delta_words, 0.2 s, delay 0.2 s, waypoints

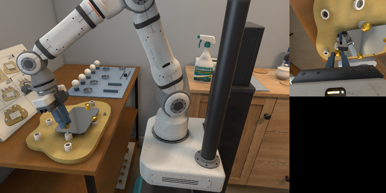R -277 392 559, 28 96 -6, 19 0 98, 20. Base. Camera 1261, 0 46 89, 100 0 0

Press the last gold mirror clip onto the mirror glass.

R left 1 down 9 away 1 tipaway 0 close 20 B500500500
